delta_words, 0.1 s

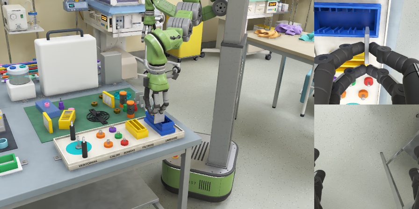R -35 533 2137, 0 100 0, -32 0 -95, 126, tips 18 -74 147, 18 74 147, -18 74 147, -18 -74 147. L 11 534 1076, 0 100 0, 51 0 -86, 1, tips 19 8 146, 18 -9 147, -18 -6 146, -18 6 145. Base. Camera 650, 1 43 90, 100 -3 0

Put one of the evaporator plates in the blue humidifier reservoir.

R right 0 L right 1 up 3 away 1 tipaway 0 close 1t500493497i500511496m500508496r500492496 B500500500
